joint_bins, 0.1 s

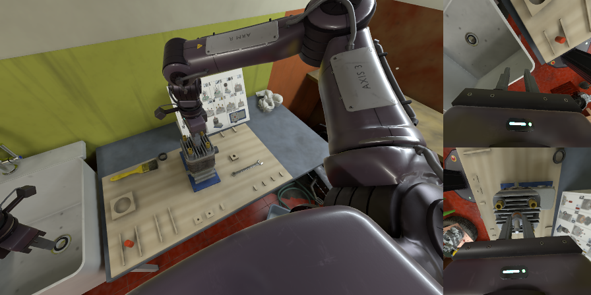R joints 115 29 -118 95 -72 20 66, 509 -137 1048, 0 1 -100, 100 -2 0, 20. L joints 113 69 -126 108 -77 3 -94, 417 365 972, -4 3 -100, -67 -75 0, 30. Torso joints 796. Base. Head -28 52. Camera 122 -34 1500, 54 -29 -79, -47 -88 0

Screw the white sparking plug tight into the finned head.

129 128 127 129 129 128 172 0 128 128 128 128 128 128 128 70 128 128 128 128 128 128
